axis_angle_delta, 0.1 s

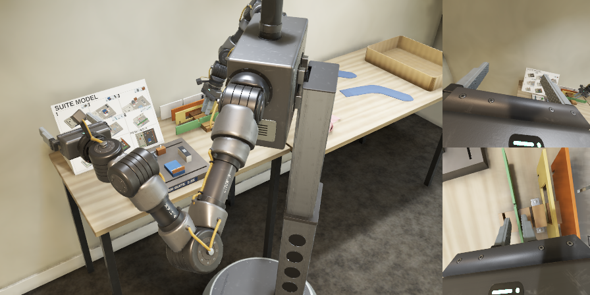R 405 -503 885, 27 31 -91, 75 -66 0, 22. L 465 441 1406, 82 -56 -7, -57 -82 -6, 110. Base. Camera -134 1225 2022, 21 -77 -60, -97 -26 1

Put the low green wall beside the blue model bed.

right position: 0.2 0.2 -0.7; rotation: 0.47 -0.45 -0.76 0.1
left position: 0.0 0.0 0.0
